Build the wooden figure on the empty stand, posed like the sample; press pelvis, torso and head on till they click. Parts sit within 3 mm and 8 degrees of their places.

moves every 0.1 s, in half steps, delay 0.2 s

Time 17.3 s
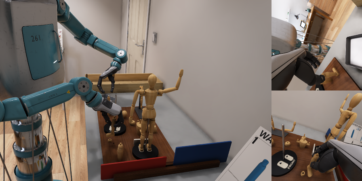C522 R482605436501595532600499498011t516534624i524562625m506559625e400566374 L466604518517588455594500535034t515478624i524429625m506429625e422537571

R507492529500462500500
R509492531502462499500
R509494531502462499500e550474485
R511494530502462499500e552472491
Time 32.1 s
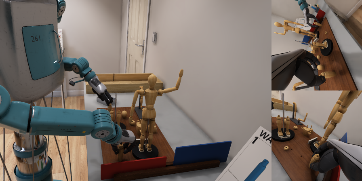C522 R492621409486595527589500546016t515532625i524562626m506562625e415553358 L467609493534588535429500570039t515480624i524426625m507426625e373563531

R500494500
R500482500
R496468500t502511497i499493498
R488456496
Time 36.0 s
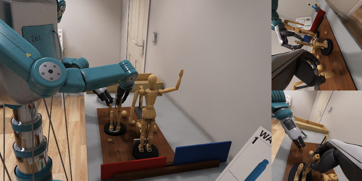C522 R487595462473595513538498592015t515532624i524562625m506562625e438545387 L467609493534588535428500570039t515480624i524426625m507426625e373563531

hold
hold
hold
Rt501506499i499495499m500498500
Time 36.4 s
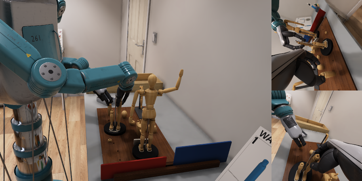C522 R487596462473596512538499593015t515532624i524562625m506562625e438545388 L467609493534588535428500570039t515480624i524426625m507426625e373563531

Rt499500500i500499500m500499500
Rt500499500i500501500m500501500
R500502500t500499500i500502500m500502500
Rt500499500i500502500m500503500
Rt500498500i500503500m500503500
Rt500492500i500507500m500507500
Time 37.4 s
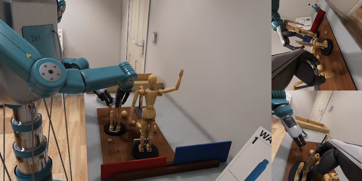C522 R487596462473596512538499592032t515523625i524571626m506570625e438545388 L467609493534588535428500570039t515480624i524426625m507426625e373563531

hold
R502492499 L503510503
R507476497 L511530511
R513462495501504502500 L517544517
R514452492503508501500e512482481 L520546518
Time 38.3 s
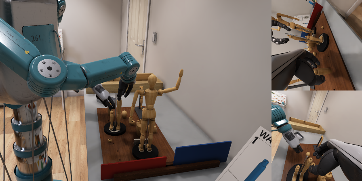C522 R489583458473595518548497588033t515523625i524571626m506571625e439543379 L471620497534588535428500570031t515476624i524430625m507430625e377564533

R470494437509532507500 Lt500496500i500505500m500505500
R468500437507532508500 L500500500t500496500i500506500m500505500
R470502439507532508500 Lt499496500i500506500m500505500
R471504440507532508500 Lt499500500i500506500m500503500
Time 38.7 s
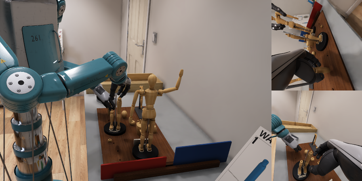C522 R482581444474592530567495574033t515523625i524571626m506571625e427547363 L471621498534588535428500570020t516471625i524436626m507436626e377564533

R470504443509530507500 Lt500498499i499501499m500501499
R470504443509530507500 Lt501493498i499502499m500502499
R467504442507532508500 Lt501487497i499503499m500504498
R467506440507532508500 Lt501487497i499505499m499506498
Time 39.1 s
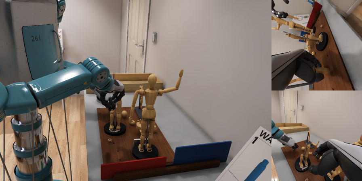C522 R475581431478588543585495553033t515523625i524571626m506571625e413550351 L471621498534588535428500570017t515470624i524438625m507437625e377564533

R466508438507532508500 Li499506498
R463510437507530508500 Li499507498
R461510438507528508500
R465510441507524506500
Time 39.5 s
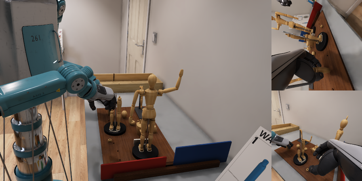C522 R468583417485584552595498531033t515523625i524571626m506571625e397548341 L471621498534588535428500570016t515469624i524438626m506438625e377564533

R471510451504518505500
R478508464503512503500
R485504478501508502500
R494502489
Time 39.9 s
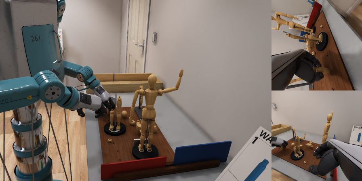C522 R462584409489582556598500520033t515523625i524571626m506571625e385543334 L471621497534588535428500570016t515469624i524439626m506438625e377564533

R499502498500500500500
hold
hold
L500488500
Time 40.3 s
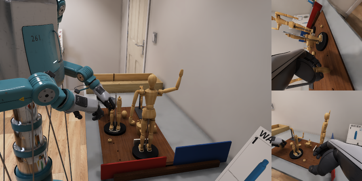C522 R462585407490582556598500518033t515523625i524571626m506571625e384542333 L471621498534588535428500570016t515469624i524439626m506438625e377564533

L499474498500502500500
L500462494500506500500
L498454484500512500500
L497450465500522500500
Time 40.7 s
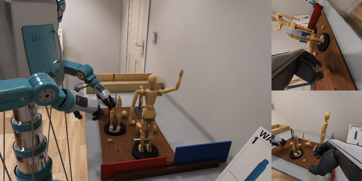C522 R462585407489582556598500518033t515523625i524571626m506571625e384542333 L471614496535588534431500572015t515469624i524439626m506438625e378564535

L495452448498530501500
L495458442499534503500
L495462442499536503500
L493464443498536501500
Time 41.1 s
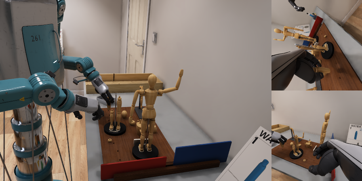C522 R462585407489582556598500518033t515523625i524571626m506571625e384542333 L471604485541588525448500586015t515469624i524439626m506438625e384564540

L496466444498536501500
L502466444498534501500
L508466441496534501500
L514468446497530503500
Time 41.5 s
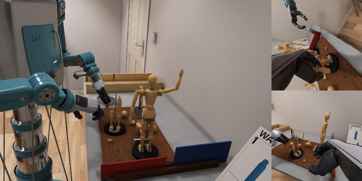C522 R462585407490582556598500518033t515523625i524571626m506571625e384542333 L470598474545588514469501595015t515469624i524439626m506438625e396564543

L521472454499526503500
L528480468498518501500
L531492486498512501500e537500490
L523498498e521500494
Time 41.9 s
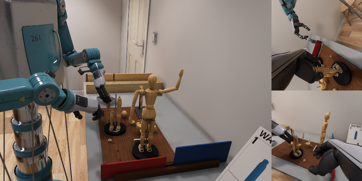C522 R462585407489582556598500518033t515523625i524571626m506571625e384542333 L475592463546589504489502599015t515469624i524439626m506438625e410565541

L513500499
L506500500
hold
hold
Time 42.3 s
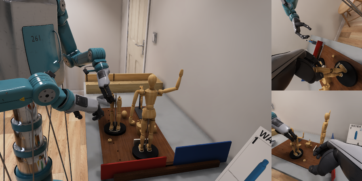C522 R462585407489582556598500518033t515523625i524571626m506571625e384542333 L478592463545589503490502599015t515469624i524439626m506438625e413565540

hold
L500502500
L500504500
L498508501
L498510501
L500510500
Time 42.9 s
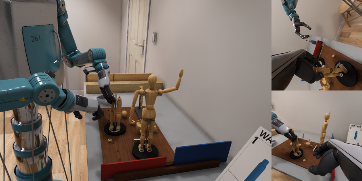C522 R462585407489582556598500518033t515523625i524571626m506571625e384542333 L478593463545589503490502599015t515469624i524439626m506438625e412565540

L503510501498500501500
L501512502
L501510502
L500506500
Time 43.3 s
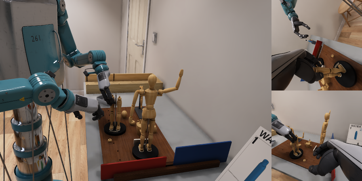C522 R462585407489582556598500518033t515523625i524571626m506571625e384542333 L478596463545589502490503599015t515469624i524439626m506438625e412565541

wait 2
Lt501494499i499504499m500503499
Lt501500500i500500501m500501500
Lt500501500i500499500m500499500
Lt500501500i500498500m500498500
Lt500502500i500498500m500497500
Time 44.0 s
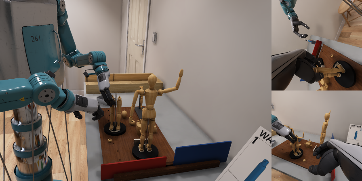C522 R462585407489582556598500518033t515523625i524571626m506571625e384542333 L478596463545589502490503599017t515470625i524438626m506438626e412565541

Lt500502500i500497500m500497500
Lt500506500i500492500m500493500
hold
hold
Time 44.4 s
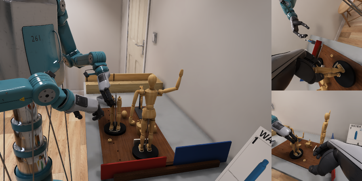C522 R462585407489582556598500518033t515523625i524571626m506571625e384542333 L478596463545589502490503599023t515473625i524435626m506434626e412565541

Lm501499500
hold
hold
L496492500
L489478498
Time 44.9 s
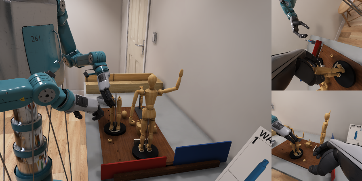C522 R462585407489582556598500518033t515523625i524571626m506571625e384542333 L478596463545589502490503599033t515477625i524429626m507429626e412565541

L482462498
L482448498
L500436500t500504500i500496500m500496500
L530424499501500502500t500508500i500493500m500492500
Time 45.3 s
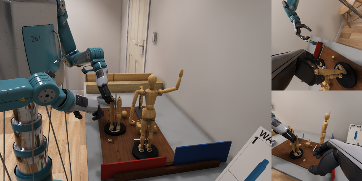C522 R462585407489582556598500518033t515523625i524571626m506571625e384542333 L475588463545589502490503599033t515477625i524429626m507429626e412565541

R500500500 L561440496504500505500
L590480494509500507500e583488460
L600520492512498508500
L596544489514496510500
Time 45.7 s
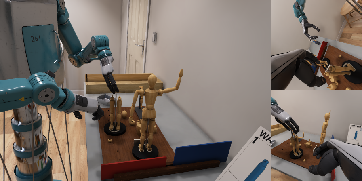C522 R462585407490582556598500518033t515523625i524571626m506571625e384542333 L486578463543590505490499599048t515485625i524422626m507422626e427563535

L589560488514496510500
L583570488514498510500
L577578488512498508500
L572584488508498505500
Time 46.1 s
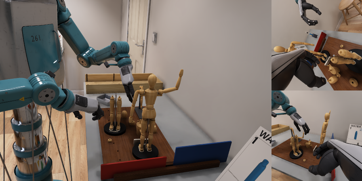C522 R462585407489582556598500518033t515523625i524571626m506571625e383542333 L508591460534592517488486598048t515485625i524422626m507421626e440559525

L561584492505500502500
L547580495
L534568500
L522552502
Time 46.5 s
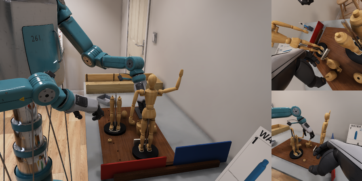C522 R462585407489582556598500518033t515523625i524571626m506571625e384542333 L520609459531593520488483598048t515485625i524422626m507421626e447555515

L511534500
L503516501
hold
hold
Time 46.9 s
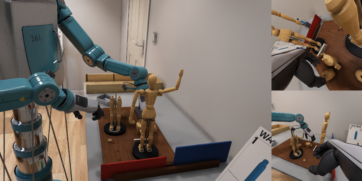C522 R462585407489582556598500518033t515523625i524571626m506571625e384542333 L522614459532593520488483598048t515485625i524422626m507421626e449554512

L507524506
L515546511500502500500
L518552513
L517546511500502500500t501496500i500504500m500503500
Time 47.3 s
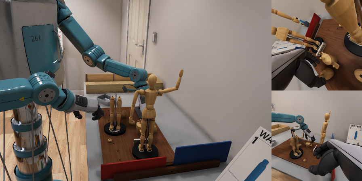C522 R462585407490582556598500518033t515523625i524571626m506571625e384542333 L524621460532593520489483598048t515485625i524422626m507421626e449553510

L513534506t501493500i500507500m500506500
L508522505i500507500
L503512503t500495500i499508500m500506500
Lt500495500i499508500m500506500
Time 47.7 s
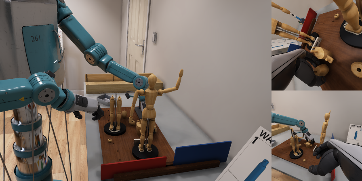C522 R462585407489582556598500518033t515523625i524571626m506571625e384542333 L526627462532593519490483598037t515480625i524428626m507426626e453550505

Li500508500m500506500
Lt500498500i500503499m500506500
Lt500495499i500505498m500502499
Lt501486497i499508498m499504498
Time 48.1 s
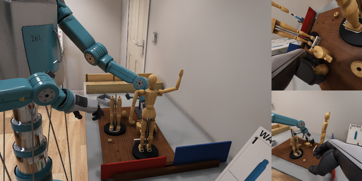C522 R462585407489582556598500518033t515523625i524571626m506571625e384542333 L527627462532593519490483598029t515478625i524434626m507432626e453550505

Lt502478494i498511497m499508496
Lt502477493i498512496m499509496
Lt502477493i498513496m500510496
Lm500509497
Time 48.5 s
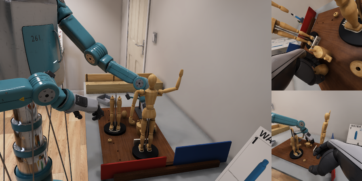C522 R462585407489582556598500518033t515523625i524571626m506571625e384542333 L526628462532593519490483598027t515476624i524435626m506433625e453550505

L502498499
L502488499t503478494
L500476500
L494460502
L488446502
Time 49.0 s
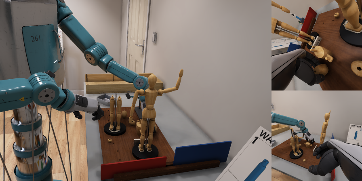C522 R462585407489582556598500518033t515523625i524571626m506571625e384542333 L527625462532593519490483598027t515475624i524435626m506433625e452551507

L472430504
L455420506501498502500
L445416508
L445418506499498503500
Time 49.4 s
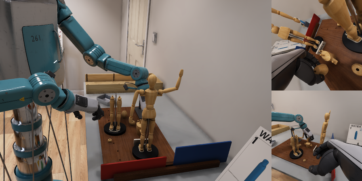C522 R462585407489582556598500518033t515523625i524571626m506571625e384542333 L519608463532593520489483598027t515475624i524435626m506433625e447555517

L443420502499498503500e475512531
L441420501499496503500
L437422498499496503500
L435426497499496503500
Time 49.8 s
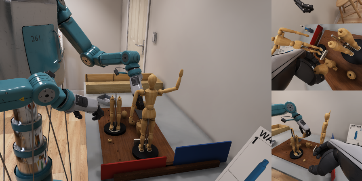C522 R462585407489582556598500518033t515523625i524571626m506571625e384542333 L506591464531593520487484598027t515475624i524435626m506433625e442558525

L428434495
L423442495500498504500
L423456495500498504500
L432474496499498503500
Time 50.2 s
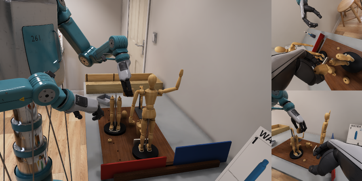C522 R462585407489582556598500518033t515523625i524571626m506571625e384542333 L493578463530593519486484598027t515475624i524435626m506433625e439559528

L454500498
L478520498
L493522498
L499514498
